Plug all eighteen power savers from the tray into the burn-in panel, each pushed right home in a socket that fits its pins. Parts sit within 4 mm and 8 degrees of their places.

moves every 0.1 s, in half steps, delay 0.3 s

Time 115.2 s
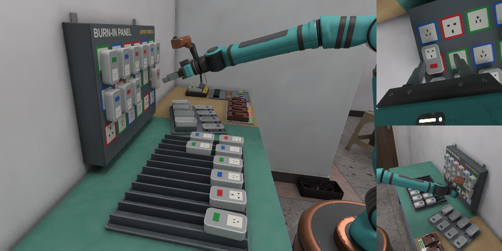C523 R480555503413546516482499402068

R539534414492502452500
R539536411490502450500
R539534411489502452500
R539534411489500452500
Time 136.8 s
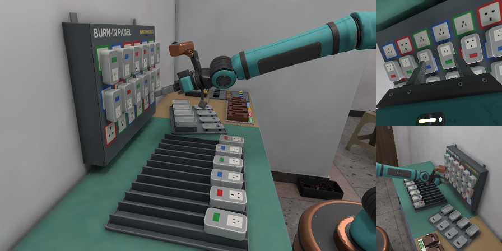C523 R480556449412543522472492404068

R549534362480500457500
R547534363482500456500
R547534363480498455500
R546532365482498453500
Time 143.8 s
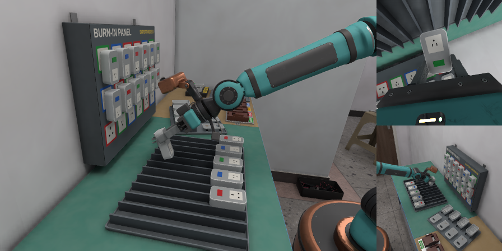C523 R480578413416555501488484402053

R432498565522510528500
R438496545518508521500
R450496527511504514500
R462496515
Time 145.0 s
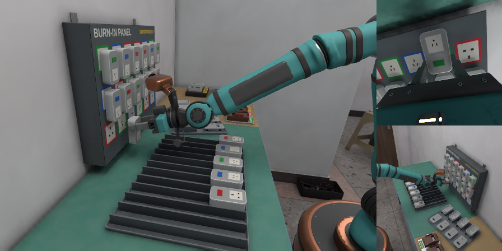C523 R457578433405526518482500402053

R504496496
hold
hold
R501496499
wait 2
R499494499
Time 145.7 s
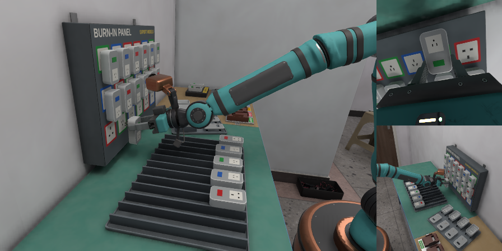C523 R457578433405526518482500402053

R494494500503500500500
R489494503
R484496504
R477498506
R473500504
R469500505
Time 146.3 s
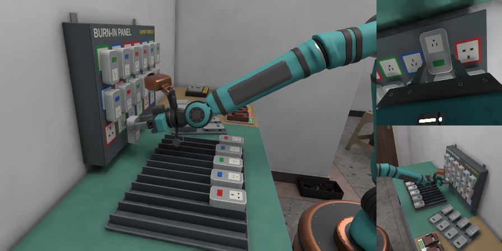C523 R455577433405526518482501402053

R467500507
R467502507
R467502507
R467504507
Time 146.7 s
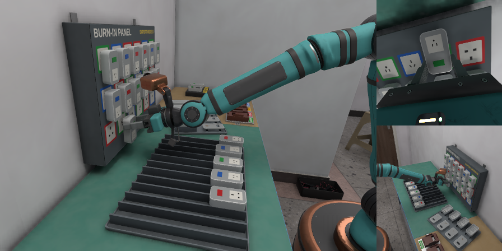C523 R452577434405526518481501402053

R465504507
hold
hold
hold
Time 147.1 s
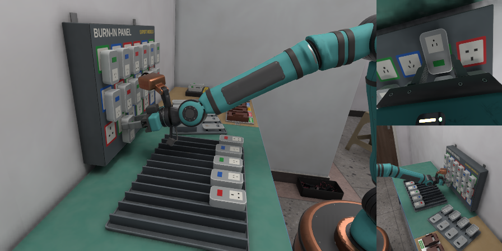C523 R451577434405526518482501402053

R486500503
R499498499
R501498499
R501498499500500500515
hold
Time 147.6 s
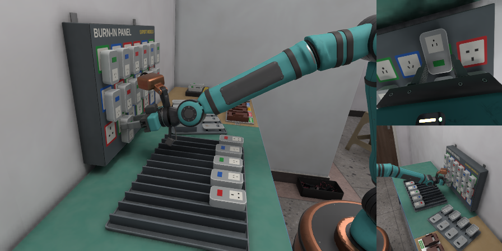C523 R450577434405526518482501402053

hold
hold
R506494497
R516492496
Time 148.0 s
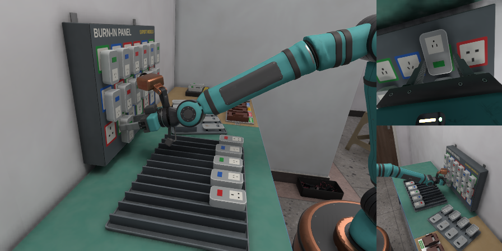C523 R450578434405526518482501402068

R528490492
R552486485496498496500
R569484474492496489500
R579488458485492479500
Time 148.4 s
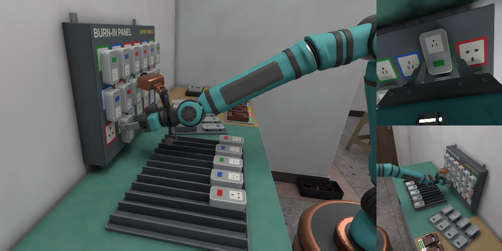C523 R451577434405526518482501402068

R580494444480490469500
R577502433478488463500
R574506427476488459500
R574506424478488457500
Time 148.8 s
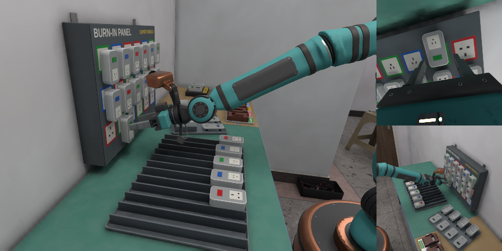C523 R462576429407534514484497401068

R571508424479490456500
R571508424482492456500
R570508423482492456500
R570506423485492456500
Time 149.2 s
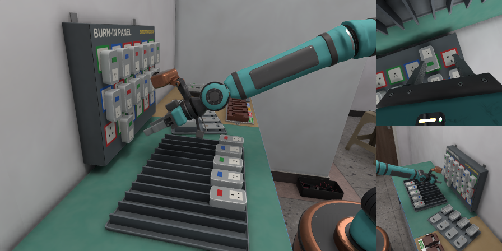C523 R475577417417556502489487401068

R568506421486492455500
R567508423488494453500
R565508424490494453500
R565508427492496452500
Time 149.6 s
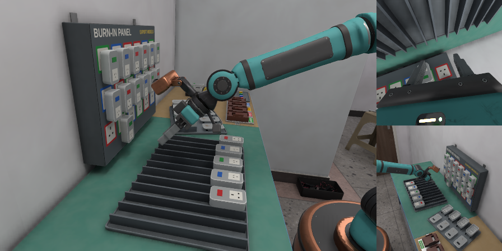C523 R487579404435576492489480403068

R567508428495496452500
R565508430497496452500
R564510431500496452500
R561512434502496451500
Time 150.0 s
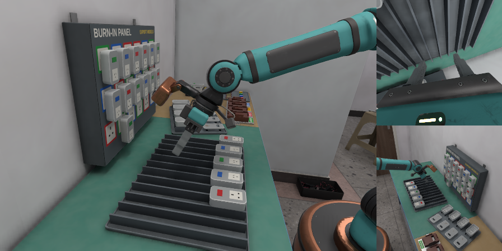C523 R499581392459590486486479403068

R560514435505496451500
R558514440506498452500
R557518444507498453500
R550520451509498458500
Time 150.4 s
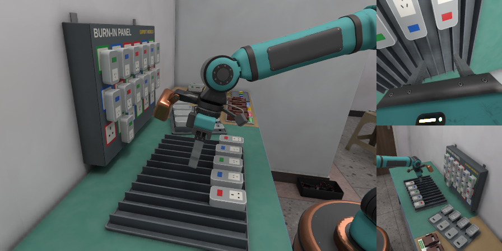C523 R510583381486598487483484403068

R543522458509498460500
R531524469507498470500
R521522479504498479500
R514520489503498489500
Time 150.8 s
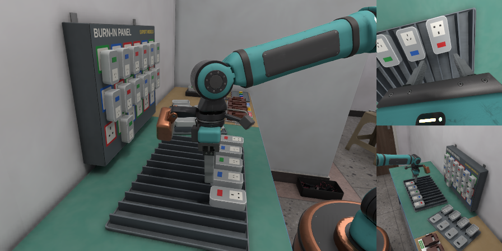C523 R520586372512599492481494402068

R509514494501500493500
hold
R501502499
hold
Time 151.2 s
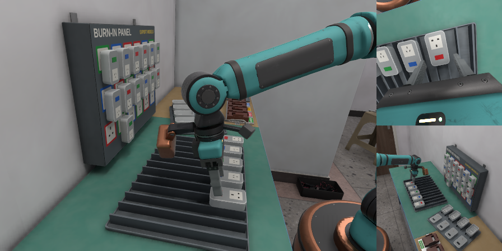C523 R523590368524597495482500402068

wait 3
R501498501
hold
hold
R504508501
R504518501
R506532503
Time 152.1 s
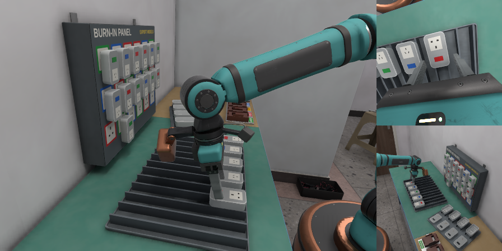C523 R523591368525597495481500402068

R504540501
R504540501
R503532500
hold
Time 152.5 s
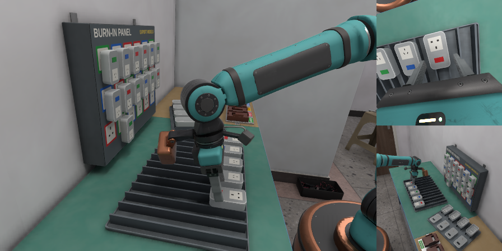C523 R524594368525597495481500402068

R503506500
hold
R503498500500498500479
hold
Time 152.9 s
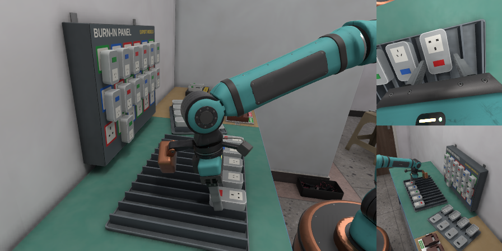C523 R524600368525597495481500402068

hold
hold
R500494500
R500484500
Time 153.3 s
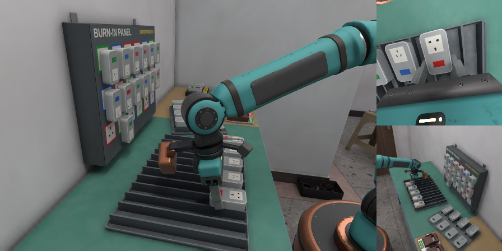C523 R524600368526597496482500402053

R500468500500500503500
R499448501501500513500
R494430503504500524500
R484420510507500535500
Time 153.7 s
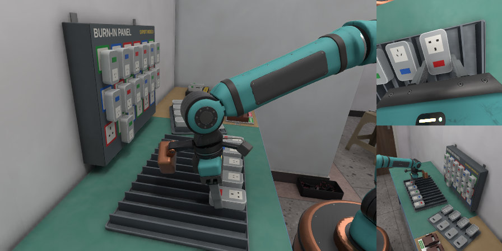C523 R524598368525597496482500402053

R472420520510500544500
R456432535510502547500
R442446546510500550500
R432462556510500550500
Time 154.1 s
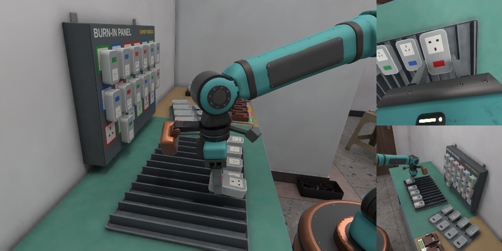C523 R521586370508600499482500402053

R428476560511500551500
R426486565511500551500
R426492565511500551500
R425498563511500548500
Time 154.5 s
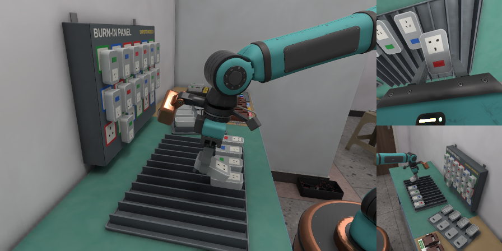C523 R510579378479598503482500402053

R426502562511500548500
R425502563510502550500
R426502562511502551500
R423500562511502551500
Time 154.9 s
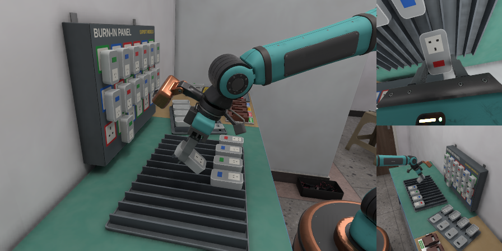C523 R497578388453588509482500402053

R426502559511500548500
R435500548510500544500
R446500539508500537500
R455498531507500530500
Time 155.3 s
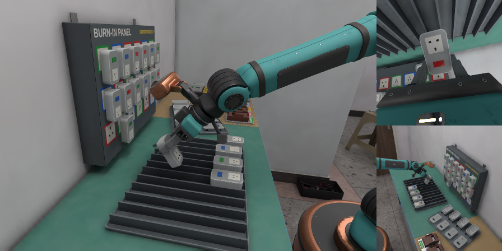C523 R482578400427567514481500402053

R463498525506498525500
R466500522504498521500
R469498520504500521500
R470496518504500518500
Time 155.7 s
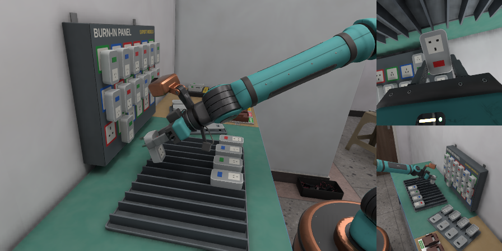C523 R474578404417554516481500402053

R469494517504500521500
R466494517504500521500
R462494518504500524500
R452492520506500525500
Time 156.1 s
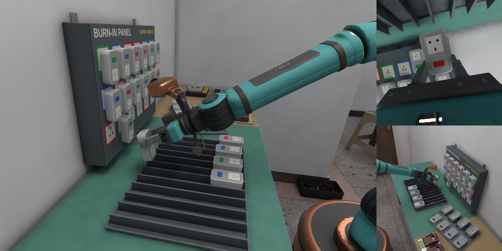C523 R469579408412544517481500402053

R446490519506500525500
R448494515504500518500
R458494511
R470496507
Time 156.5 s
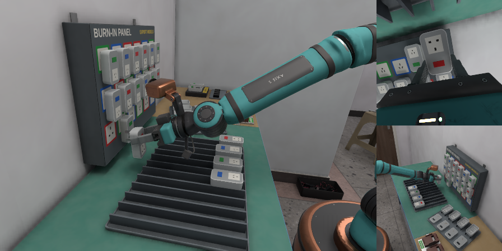C523 R461578411406531518481500402053

R482494504500500503500
R490496501
R497498500
hold
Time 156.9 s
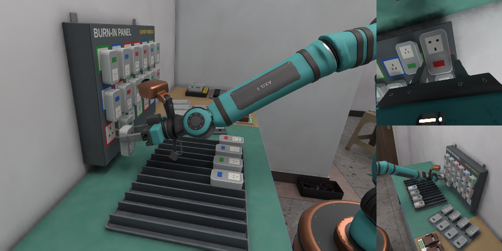C523 R454578413405526518481500402053

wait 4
R503496497
hold
hold
hold
R499496501
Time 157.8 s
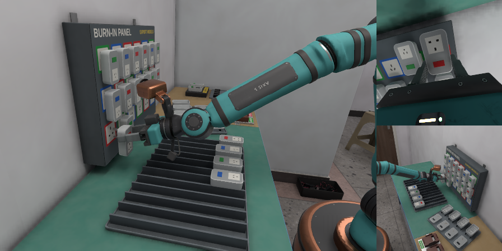C523 R454578413405526518481500402053

R494496503
R487496504
R482496504
R475496506
R470496507
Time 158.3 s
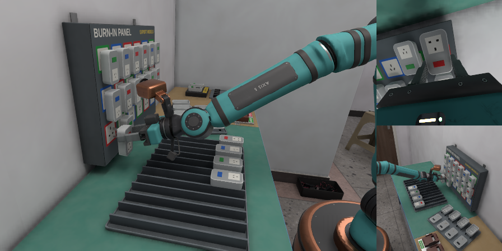C523 R453578413405526518481500402053

R466500508
R465500510
R465502510
R469502508500500500500
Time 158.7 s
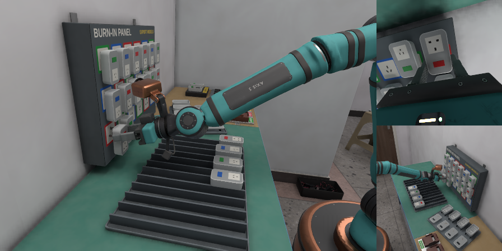C523 R449578414405526518482500402053

R467504510
R466504511
hold
hold
